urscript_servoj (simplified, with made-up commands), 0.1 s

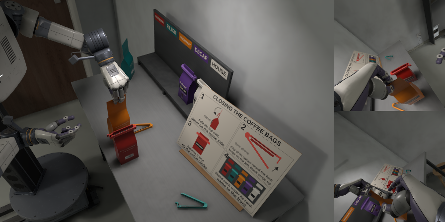R joints 51 56 -122 137 111 93 22, 387 -142 211, 70 70 9, 71 -71 0, 22, tips 15 21 124, 15 73 125, 7 44 74, -10 40 66, -21 39 59. L joints 59 12 -50 102 49 -89 17, 531 -56 253, 1 0 -100, -65 76 -1, 0, tips 15 -40 124, 22 -51 126, 6 -52 125, -10 -42 56, -22 -42 51. Torso joints 716. Base. Camera 745 -743 891, -2 71 -71, 100 4 1
right: servoj([0.8907, 0.9802, -2.1231, 2.3895, 1.9383, 1.6310, 0.3829])
right: rq_move(197)
right: set_thumb([0.015, 0.021, 0.124])
right: set_index([0.015, 0.073, 0.125])
right: set_middle([0.007, 0.044, 0.074])
right: set_ring([-0.010, 0.040, 0.066])
right: set_little([-0.021, 0.039, 0.059])
left: servoj([1.0312, 0.2117, -0.8777, 1.7838, 0.8486, -1.5466, 0.3002])
left: rq_move(255)
left: set_thumb([0.015, -0.040, 0.124])
left: set_index([0.022, -0.051, 0.126])
left: set_middle([0.006, -0.052, 0.125])
left: set_ring([-0.010, -0.042, 0.056])
left: set_little([-0.022, -0.042, 0.051])
set_torso([0.716])
set_base([0.000, 0.000, 0.0000])

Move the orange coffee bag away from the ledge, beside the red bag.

right: servoj([0.8930, 0.9808, -2.1215, 2.3954, 1.9419, 1.6313, 0.3776])
left: servoj([1.0145, 0.2241, -0.9292, 1.8309, 0.7965, -1.5452, 0.4162])
left: set_thumb([0.017, -0.058, 0.116])
left: set_index([0.020, -0.041, 0.121])
left: set_middle([0.005, -0.043, 0.120])
left: set_little([-0.021, -0.042, 0.051])
set_torso([0.714])
set_base([0.000, 0.000, 0.0002])
